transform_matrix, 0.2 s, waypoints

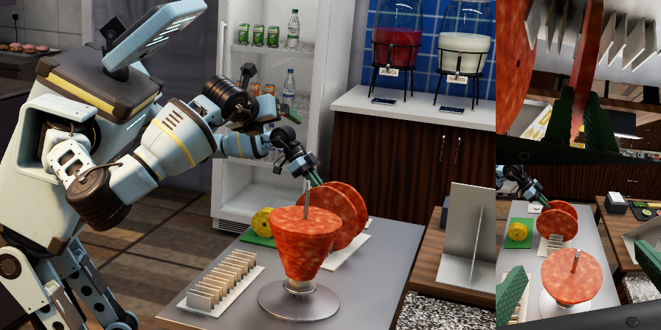R 538 -232 514, 40 81 -43, 90 -26 36, 110. L 665 351 170, 65 -27 -71, 40 92 1, 13. Base. Camera 641 -1656 869, -10 95 -30, 99 12 5
right matrix: -0.184 0.897 0.403 0.538 0.527 -0.256 0.810 -0.232 0.830 0.361 -0.425 0.514; gripper: 0.110
left matrix: -0.646 0.398 0.651 0.665 0.289 0.917 -0.275 0.351 -0.706 0.010 -0.708 0.170; gripper: 0.013
base: 0.000 0.000 0.000

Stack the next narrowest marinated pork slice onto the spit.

right matrix: -0.184 0.897 0.403 0.538 0.527 -0.257 0.810 -0.232 0.830 0.361 -0.425 0.513
left matrix: -0.647 0.397 0.652 0.665 0.289 0.918 -0.272 0.351 -0.706 0.013 -0.708 0.192; gripper: 0.000
